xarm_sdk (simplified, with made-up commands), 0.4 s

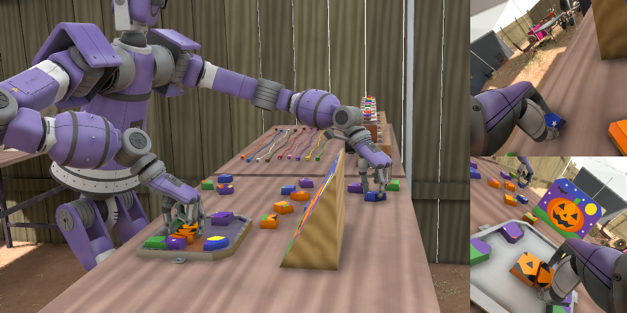R 344 -209 873, 0 0 -100, 95 31 0, 31, tips 14 15 124, 15 77 126, 7 44 63, -10 43 56. L 649 255 866, 0 0 -100, -90 44 0, 19, tips 15 -22 125, 15 -67 126, 7 -44 74, -10 -40 66. Base. Camera 976 -1073 1252, -49 85 -20, 87 49 -6
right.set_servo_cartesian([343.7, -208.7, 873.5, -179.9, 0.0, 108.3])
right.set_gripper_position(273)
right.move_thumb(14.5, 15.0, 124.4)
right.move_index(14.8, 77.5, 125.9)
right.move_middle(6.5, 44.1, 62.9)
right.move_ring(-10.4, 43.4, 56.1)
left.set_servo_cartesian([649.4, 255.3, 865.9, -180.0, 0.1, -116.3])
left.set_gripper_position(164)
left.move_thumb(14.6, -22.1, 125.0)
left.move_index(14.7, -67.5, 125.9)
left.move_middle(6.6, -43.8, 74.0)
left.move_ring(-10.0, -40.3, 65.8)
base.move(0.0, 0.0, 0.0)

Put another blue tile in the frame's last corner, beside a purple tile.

right.set_servo_cartesian([343.9, -209.3, 874.5, -179.9, 0.0, 108.3])
right.set_gripper_position(308)
right.move_thumb(14.5, 13.0, 124.5)
right.move_index(14.8, 79.9, 125.9)
right.move_middle(6.5, 44.1, 66.9)
right.move_ring(-10.4, 42.4, 59.1)
left.set_servo_cartesian([648.8, 256.0, 867.2, -180.0, 0.1, -116.3])
left.set_gripper_position(27)
left.move_thumb(15.6, -35.1, 122.0)
left.move_index(17.0, -55.4, 122.3)
left.move_middle(6.6, -43.9, 68.7)
left.move_ring(-10.0, -40.3, 60.5)
base.move(0.0, 0.1, 0.0)
